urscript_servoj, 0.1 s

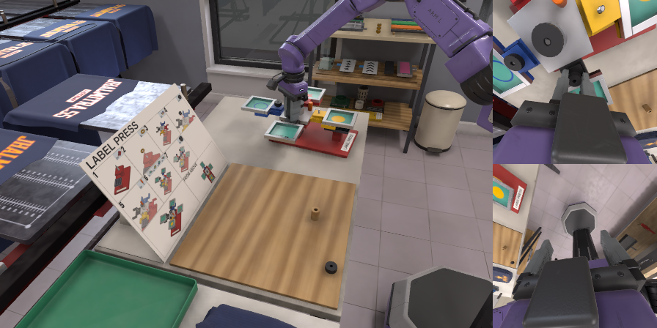R joints 128 20 89 101 89 115 -136, 358 11 390, 0 0 -100, 0 -100 0, 94. L joints 129 13 -24 83 30 -54 -104, 523 472 118, 0 0 -100, -99 -13 0, 25. Torso joints 767. Base. Camera -416 963 693, 76 -27 -59, -35 -93 -4
servoj([2.2368, 0.3427, 1.5481, 1.7683, 1.5588, 2.0128, -2.3675]) # right
rq_move(0) # right
servoj([2.2468, 0.2317, -0.4232, 1.4429, 0.5184, -0.9478, -1.8147]) # left
rq_move(187) # left
set_torso([0.767])
set_base([0.000, 0.000, 0.0000])

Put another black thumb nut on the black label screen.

servoj([2.2359, 0.3419, 1.5475, 1.7685, 1.5583, 2.0120, -2.3665]) # right
servoj([2.2618, 0.2700, -0.3860, 1.4458, 0.4368, -0.9338, -2.0468]) # left
rq_move(254) # left
set_base([0.000, 0.000, -0.0002])
